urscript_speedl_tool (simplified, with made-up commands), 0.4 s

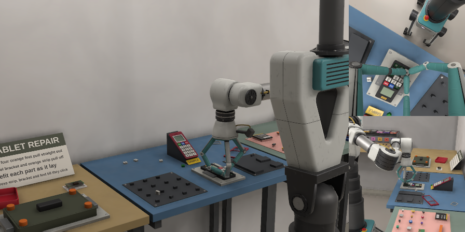R 154 609 1457, 0 100 0, -83 0 -56, 9, tips 0 -9 167, 10 6 167, -11 5 168. Base. Camera 608, 0 26 97, 100 1 0

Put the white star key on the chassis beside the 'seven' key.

speedl(in_tool([-0.001, -0.001, 0.002, 0.00, 0.00, 0.00]), a=5)
rq_move(240)
set_thumb([0.000, -0.007, 0.001])
set_index([0.006, 0.004, 0.001])
set_middle([-0.006, 0.004, 0.002])
set_base([0.000, 0.000, 0.000])
